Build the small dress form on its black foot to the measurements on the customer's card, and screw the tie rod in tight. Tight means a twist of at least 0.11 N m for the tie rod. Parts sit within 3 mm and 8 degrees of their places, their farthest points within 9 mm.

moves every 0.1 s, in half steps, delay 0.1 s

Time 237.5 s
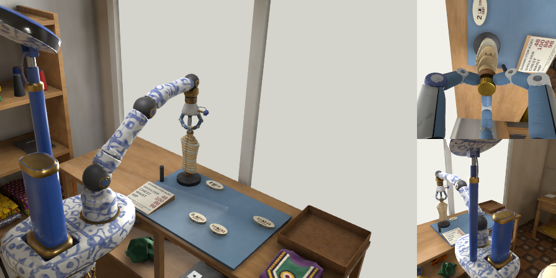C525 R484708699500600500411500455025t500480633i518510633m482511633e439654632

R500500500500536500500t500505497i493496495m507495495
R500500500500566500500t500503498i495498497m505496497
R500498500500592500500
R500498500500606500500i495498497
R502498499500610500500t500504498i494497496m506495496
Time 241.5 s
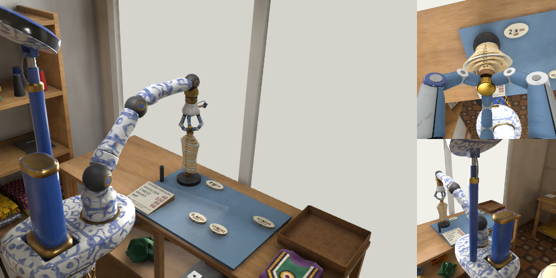C525 R484708699499600500517500401022t500481631i517507631m484510631e428657642

R500500500500500500500
Ri486499493m508488493
hold
R500500500500500500500
hold
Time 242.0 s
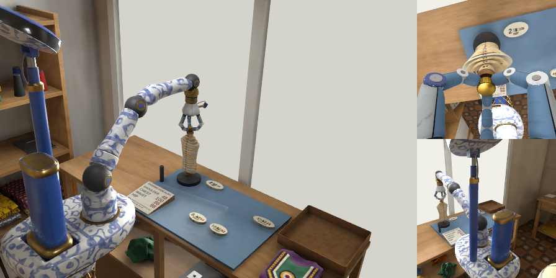C525 R484708699499600500516500401022t500481631i517507631m484510631e428657642

Rt500506496i489499494m507490494
Rt500503499i495500498m503496498
R500498500t500499500i500500501m500500501
Rt500499500i501501500m499500500
Rt500498500m498500500
Rt500498499i501501499m498500499
Rt500495500i503503500m496502500
Rt500490501i510507500m490505500
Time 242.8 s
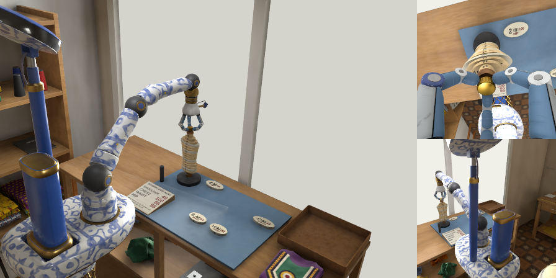C525 R484708699499600500516500401027t500478632i519508631m482512632e428657642

Rt500488505i513509507m486507507
Rt500487509i513509510m487507510
Rt500492508i508506509
Rm496502504
Rt500498502
